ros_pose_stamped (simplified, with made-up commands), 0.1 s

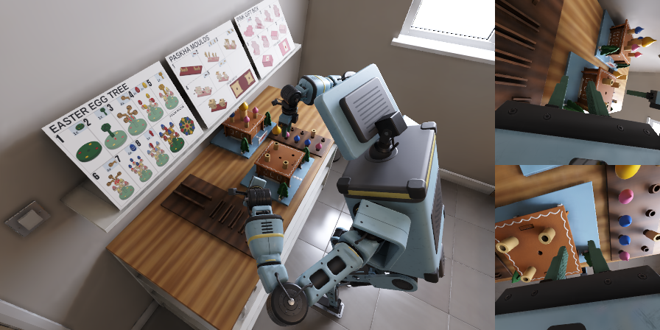R 533 -166 1023, 0 0 -100, 1 -100 0, 36. L 510 219 1023, 50 -57 -66, 1 -75 66, 33. Base. Camera 180 771 1858, 36 -57 -74, -86 -51 -1
right_pose: {position: {x: 0.5327, y: -0.1660, z: 1.0226}, orientation: {x: -1.000, y: -0.003, z: 0.001, w: 0.001}}
right_gripper: {position: 0.0365}
left_pose: {position: {x: 0.5104, y: 0.2190, z: 1.0227}, orientation: {x: 0.905, y: 0.098, z: 0.240, w: 0.338}}
left_gripper: {position: 0.0326}
base: {forward: 0.0000, left: 0.0000, turn_left: 0.000}

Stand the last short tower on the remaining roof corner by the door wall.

right_pose: {position: {x: 0.5164, y: -0.2122, z: 1.0066}, orientation: {x: -1.000, y: -0.003, z: 0.003, w: 0.000}}
left_pose: {position: {x: 0.5102, y: 0.2191, z: 1.0224}, orientation: {x: 0.905, y: 0.098, z: 0.240, w: 0.338}}
